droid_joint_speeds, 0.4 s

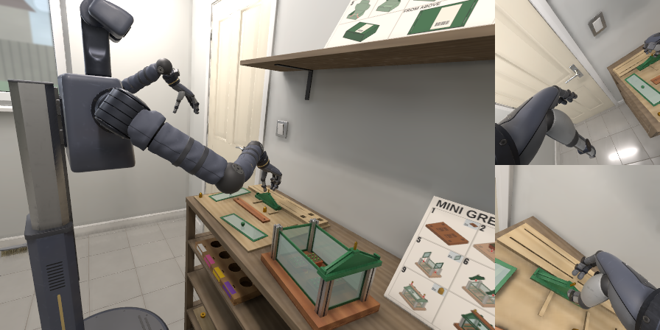R joints 54 23 -55 76 25 -71 48, 688 -145 84, 3 0 -100, 100 -8 3, 28, tips 15 25 124, 23 68 125, 6 68 125, -10 40 66, -21 39 59. L joints 103 67 -69 125 82 -94 56, 456 260 388, 0 0 -100, -100 0 0, 96, tips 15 12 123, 21 -106 124, 4 -106 125, -13 -107 122, -28 -104 102. Torso joints 774. Base. Camera -79 -930 484, 60 75 -26, 79 -61 8

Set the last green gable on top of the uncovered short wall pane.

[-0.09, -0.04, -0.02, -0.13, -0.07, 0.18, -0.01, 0.70, 0.000, 0.000, 0.000, 0.000, 0.000, 0.000, 0.000, 0.000, 0.000, 0.000, 0.000, 0.000, 0.000, 0.000, 0.000, 0.00, 0.00, 0.00, 0.00, 0.00, 0.00, 0.00, 0.00, 0.000, 0.000, 0.000, 0.000, 0.000, 0.000, 0.000, 0.000, 0.000, 0.000, 0.000, 0.000, 0.000, 0.000, 0.000, 0.000, 0.000, 0.000, 0.000]
